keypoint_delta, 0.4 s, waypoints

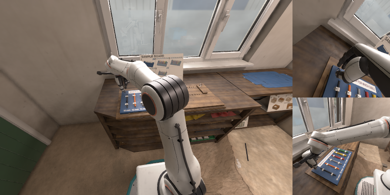R -194 494 664, 3 100 -1, -1 1 100, 17, tips 22 47 177, 30 84 178, 5 87 177, -14 57 94, -31 56 84. Base. Head -7 42. Camera 577, 0 67 74, 100 0 0

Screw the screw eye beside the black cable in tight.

R503499496514500508478500498t500500500i500500500m500500500r500500500l500500500 B500500500 E500500
